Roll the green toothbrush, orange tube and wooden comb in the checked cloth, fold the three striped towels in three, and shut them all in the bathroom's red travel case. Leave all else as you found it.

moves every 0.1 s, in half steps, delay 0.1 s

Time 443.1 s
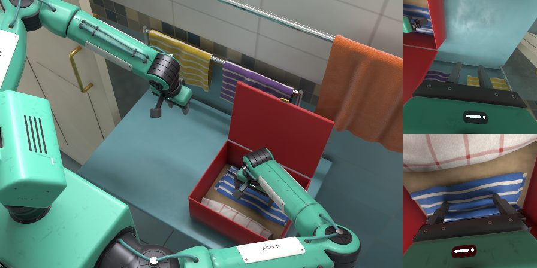C555 R539827419503600503414501551109e569736338 L481762460513597522415500552040e390677471

R491500487
R491500487
hold
hold
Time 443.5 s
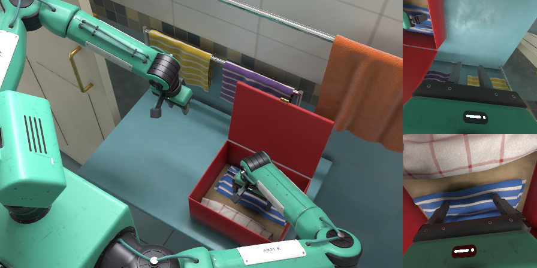C555 R538828417503600503414501551109e570736336 L481762460513597522415500552040e390677471

hold
R498494504
R501492507499500502500
R505492513
R508494517502500501500
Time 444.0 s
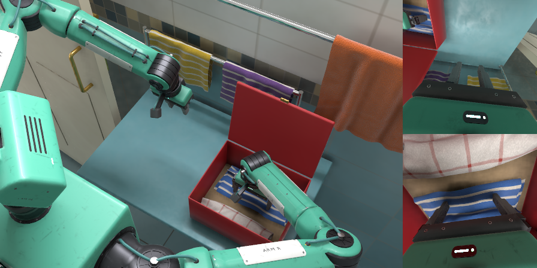C555 R538827417502600503414500551109e570735336 L481762460513597522415500552040e390677471

R506498516
R505500513
R505500509
R502500505
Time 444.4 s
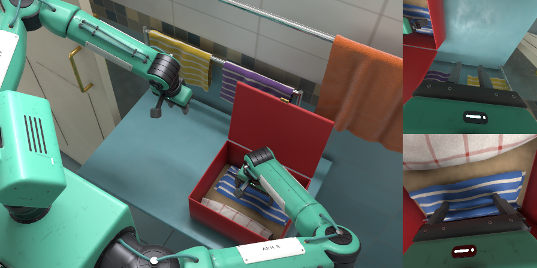C555 R540827421501600503414499551109e569736338 L481762460513597522415500552040e390677471

hold
hold
hold
R498500499
R500502500
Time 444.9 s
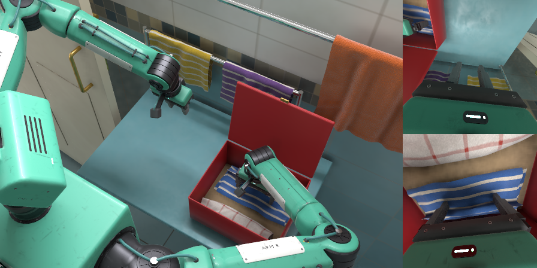C555 R540827422501600503414500551109e569736339 L481762460513597522415500552040e390677471

R498504499
R498504499
R498504499498500499500
R498504499
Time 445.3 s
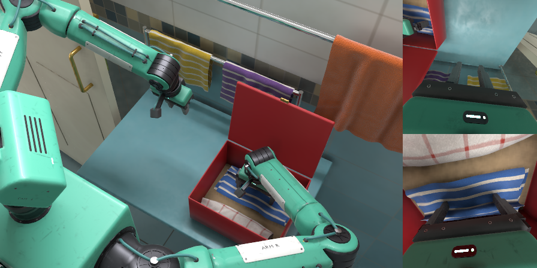C555 R541829422502600503414500551109e569736339 L481762460513597522415500552040e390677471

R498498499
hold
hold
hold
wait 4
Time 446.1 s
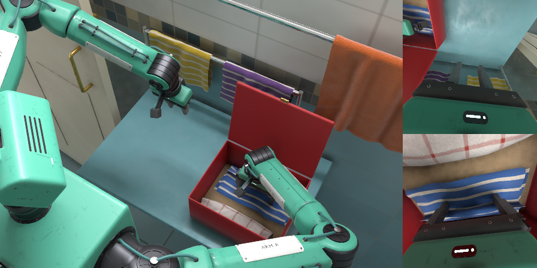C555 R541829422502600502414500551109e568736340 L481762460513597522415500552040e390677471

hold
R496500498
hold
R497500497
R494500493
R492500490
R491500487
R491500485
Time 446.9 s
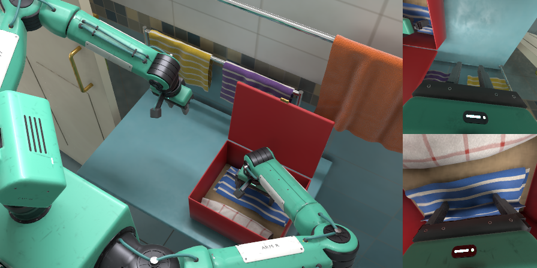C555 R540829421502600502414500551109e569737339 L481762460513597522415500552040e390677471

R490500484
R490500484
R491500485
R494500489
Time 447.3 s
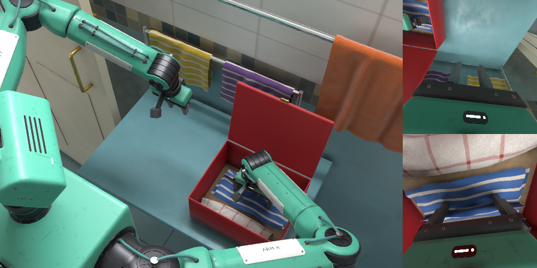C555 R538829418502600503414500551109e569736337 L481762460513597522415500552040e390677471

hold
R496500498
hold
R498498499
R498492499
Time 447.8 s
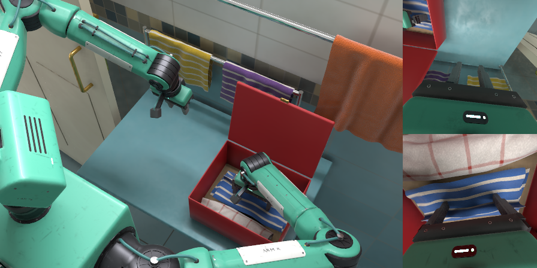C555 R538829417502600502414500551109e569736336 L481762460513597522415500552040e390677471

R498484499
R499474502
R499468502
R501468503503500499500
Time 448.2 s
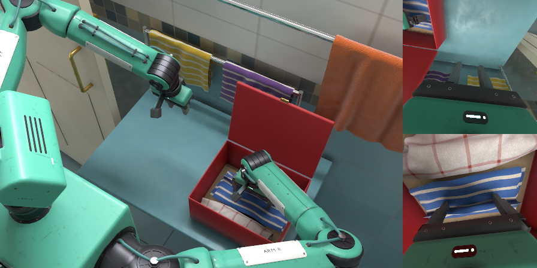C555 R538825417502600503414500551109e570735336 L481762460513597522415500552040e390677471

R504470506
R508474512503500497500
R509478519506500496500
R511482525509500495500
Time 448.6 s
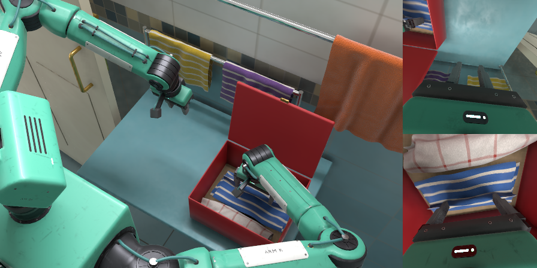C555 R539820419503600505414500551109e571733335 L481762460513597522415500552040e390677471

R514484526509500495500
R513490524507500494500
R510494518506500496500
R504496511503500497500
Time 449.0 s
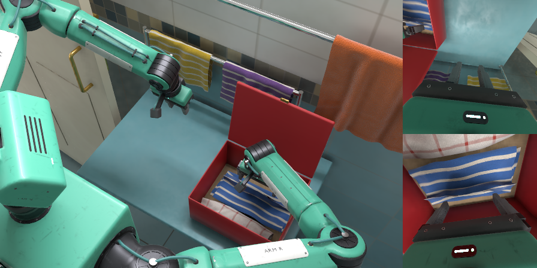C555 R542817424506599511414500551109e570732336 L481762460513597522415500552040e390677471

R501496503
hold
hold
R499498497501500498483
R507496490502500496500
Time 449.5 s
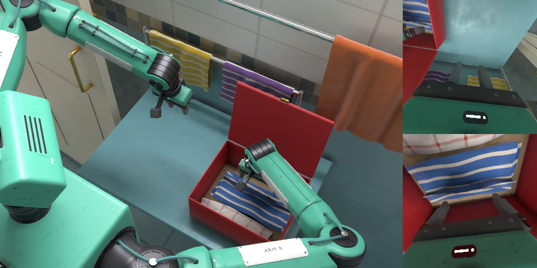C555 R543817425507599512414500551109e570732336 L481762460513597522415500552040e390677471

R515494481501500492460
R524494471499502487471
R531494466498502484466
R534494463497502481500
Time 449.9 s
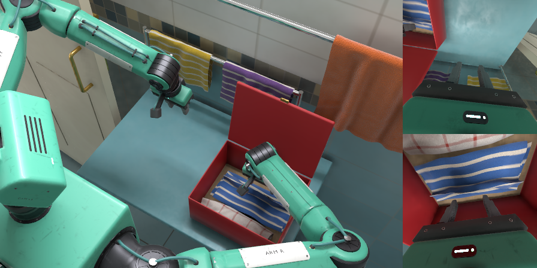C555 R547816422513598512415505552063e571731333 L481762460513597522415500552040e390677471

R534498463497504481478
R535502465495504482500
R535506467495504482489
R532508468495504482500
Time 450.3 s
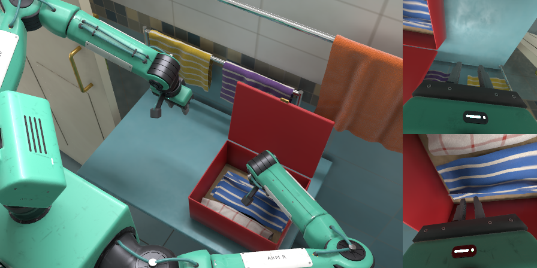C555 R555816414526596510417517553019e572729328 L481762460513597522415500552040e390677471

R526510472494504484494
R520508480494504489500
R513504486497502492500
R506502492
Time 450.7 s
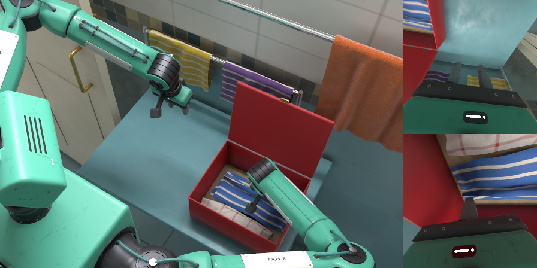C555 R561818408537593505421528555000e572730326 L481762460513597522415500552040e390677471

hold
hold
hold
R497504501498500499500
R500512504e497500521
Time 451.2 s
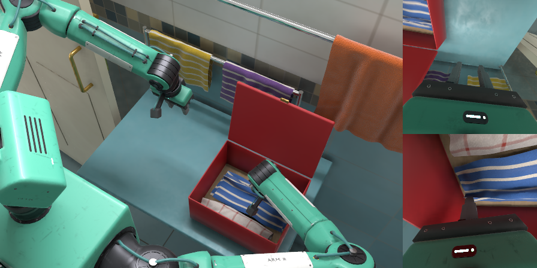C555 R562819407538592504422530555000e572730326 L481762460513597522415500552040e390677471

R503518508e496504523
R507520514500502500500
R508524517
R511518520500500500500
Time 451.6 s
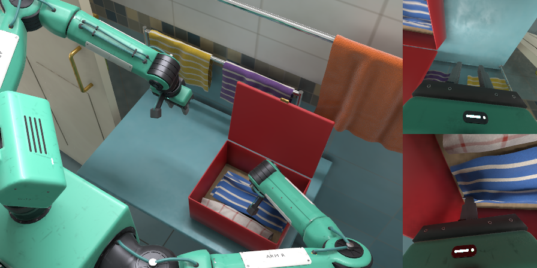C555 R563823409539592503422531555000e572731329 L481762460513597522415500552040e390677471

R503510517
R493504515503498503500
R483500514505498509500
R473498516508496512500
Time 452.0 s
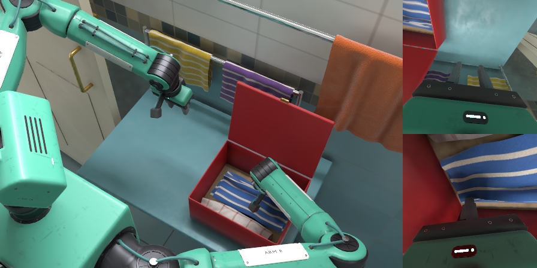C555 R564826413537593504422529555000e571733332 L481762460513597522415500552040e390677471

R467498520509496513500
R467498520508496512500
R468500518506496511500
R470498517507498510500
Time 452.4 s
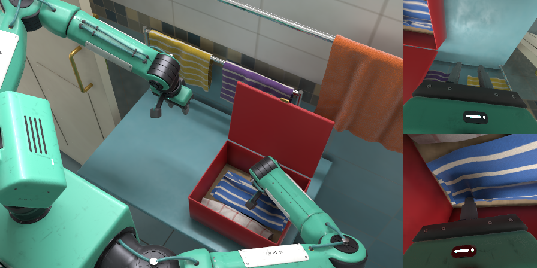C555 R558827417528595510418519554000e571734332 L481762460513597522415500552040e390677471

R471498515506498507500
R471498515506498507500
R471498515506498507500
R471498515504498506500
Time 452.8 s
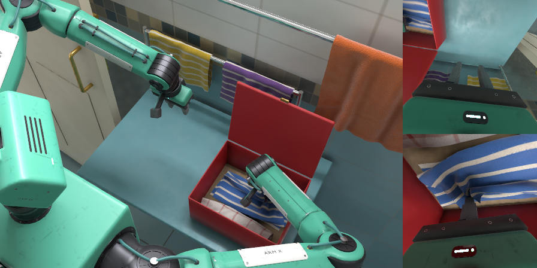C555 R552827421522596514416511553000e570735334 L481762460513597522415500552040e390677471

R471498515504498506500
R472498514503498508500
R472498514505498509500
R471498515506498507500
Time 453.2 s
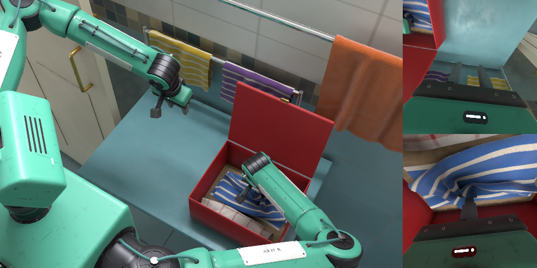C555 R546827424517597517415505552000e570736336 L481762460513597522415500552040e390677471

R471498515506498507500
R471498515506498507500
R471498515505496509500
R471496515505496509500
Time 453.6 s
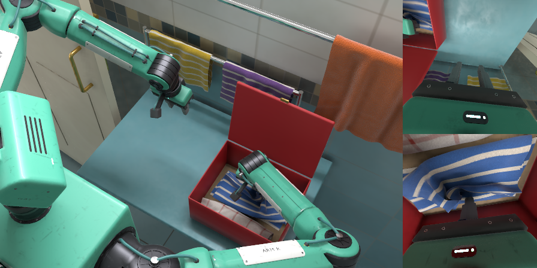C555 R541827428511597521414498551000e569738337 L481762460513597522415500552040e390677471

R472496514505498509500
R472498514505498509500
R471498515507498508500
R471498515507498508500
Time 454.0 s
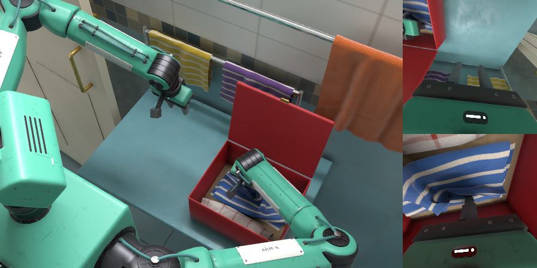C555 R535827431504597525413491549000e568739338 L481762460513597522415500552040e390677471

R471496515505498509500
R470496517507496510500
R468498518508496512500
R466498517508496512500
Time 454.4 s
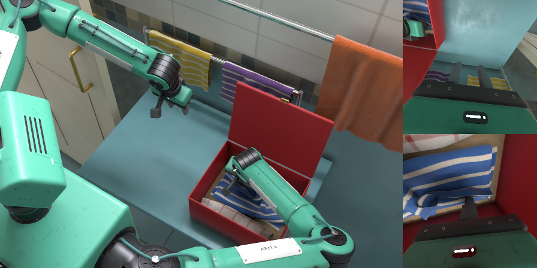C555 R529827435497595530413483546000e567741340 L481762460513597522415500552040e390677471

R466496517508496512500
R469496515507498510500
R478496510504498506500
R488492503501498503510
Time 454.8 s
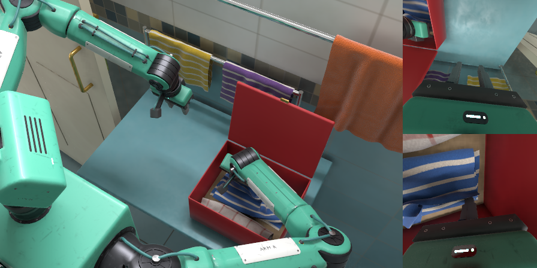C555 R522827439488593534414473543000e566743341 L481762460513597522415500552040e390677471

R496482498500500500507e502488505
R501472494496502498503
R505466489493502497500
R508464488492502494505
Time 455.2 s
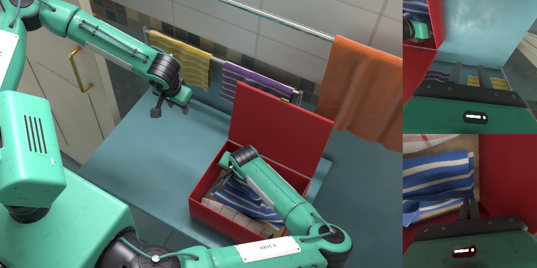C555 R521823439487593534414472543008e567741341 L481761460513597522415500552040e390677471

R509466489492502494500
R509472489494502495506
R511474490494502495500
R512474488493500497505
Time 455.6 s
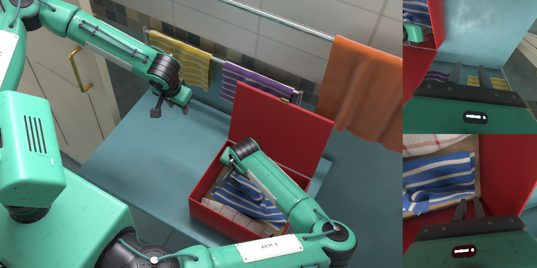C555 R523817437491595529414478546019e568737341 L481762460513597522415500552040e390677471

R512476488493500497500
R515476487494502495505
R517478486492502494500
R517478486492502494505
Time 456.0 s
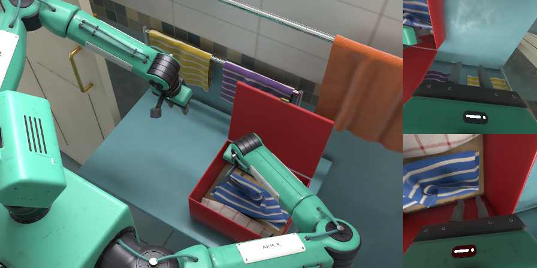C555 R527812434494597524414483548029e569733340 L481762460513597522415500552040e390677471

R520478485494500495500
R521480483494500495504
R520484485494502495500
R517486488494502495500
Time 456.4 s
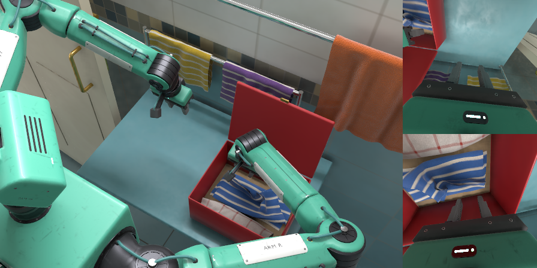C555 R531807431498598519414489549038e570730339 L481762460513597522415500552040e390677471

R513490491495500496500
R509492491497500497500
hold
R499496497500500500503
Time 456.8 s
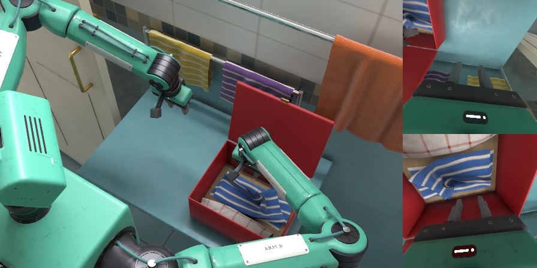C555 R535805429501599515414493550038e571728338 L481762460513597522415500552040e390677471

R498498499
hold
hold
hold
R511502494502502495500
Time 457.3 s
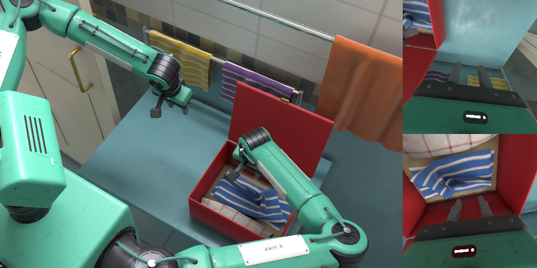C555 R535805429501599515414493550041e571728338 L481762460513597522415500552040e390677471

R527508488505502489500
R541516483508504486500
R548522482508504486500
R548530482508502486500
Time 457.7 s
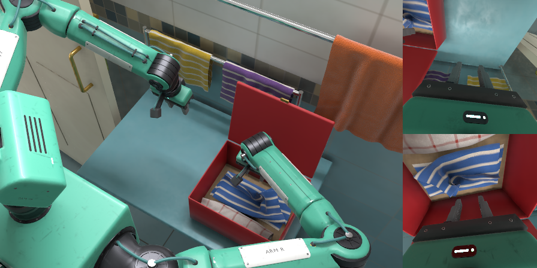C555 R541807427508598519414497551041e572728334 L481762460513597522415500552040e390677471

R542532486509502489500
R534534489508502493500
R525534494506500496500e499510493
R517528497e499508497
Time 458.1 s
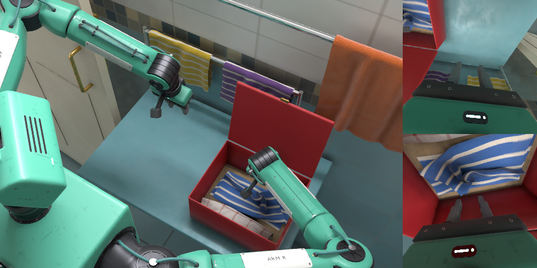C555 R550815424516596524415501553041e572731328 L481762460513597522415500552040e390677471

R510520498503500499500e499504502
R503510497e498504504
hold
hold
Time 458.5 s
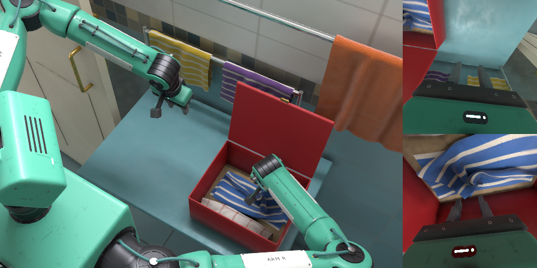C555 R553820423516595526415500553041e572732327 L481762460513597522415500552040e390677471

hold
R503504503504500495500
R507510508510500492500
R508518510515500491500
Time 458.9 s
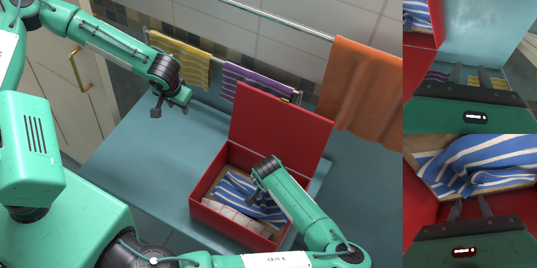C555 R554821424518594528415501553041e572732327 L481762460513597522415500552040e390677471

R509522509514500493500
R505522504509500495500
R501520503
R498516499
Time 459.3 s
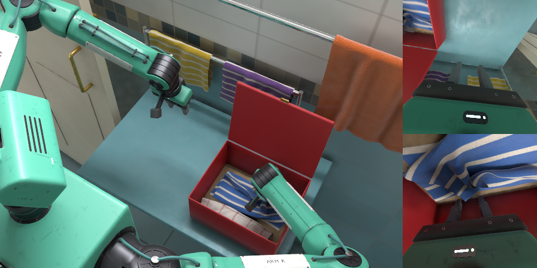C555 R556826426522591536415500553041e571735326 L481762460513597522415500552040e390677471

R498510499
hold
hold
hold
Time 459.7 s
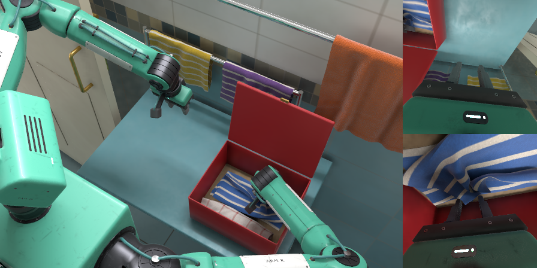C555 R556828426522591536415500553041e571737326 L481762460513597522415500552040e390677471

R498498499500500500460
hold
hold
hold
hold
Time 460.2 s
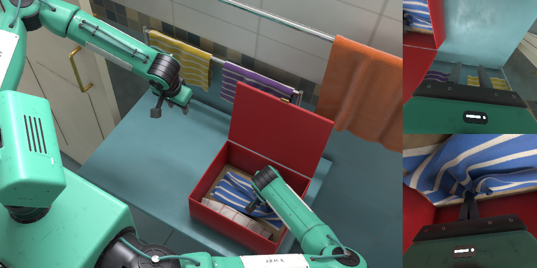C555 R556828426522591536415500553002e571737326 L481762460513597522415500552040e390677471

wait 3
R497490497500502500500
R496482494499506502500
R498474490499510506500
R499470487499512506500
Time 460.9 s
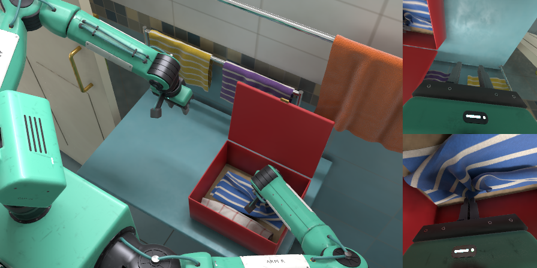C555 R556826425522591535416499554002e571736326 L481762460513597522415500552040e390677471

R499470488499512506500
R495474491498510505500
R497480492498508504500
R498486495499504502500
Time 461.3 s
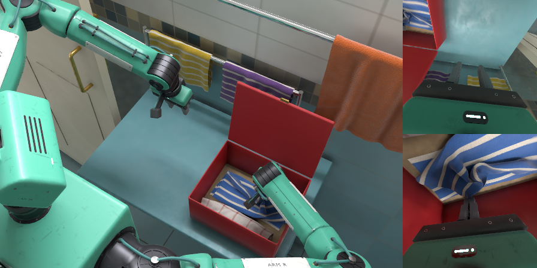C555 R556821423521592533421496561002e572734323 L481762460513597522415500552040e390677471

R498492495499502502500
hold
hold
hold
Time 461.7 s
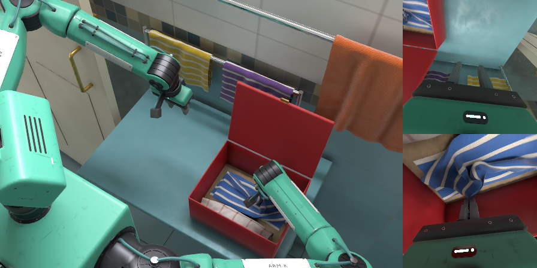C555 R556819422520593532422495563002e572733322 L481762460513597522415500552040e390677471

R498494499501504503500 L509500491501508503500
R500492496502510505500 L522504481503518503500
R503492493501514507500 L537508471506526507500
R502490490501516507500 L544510465507532510500
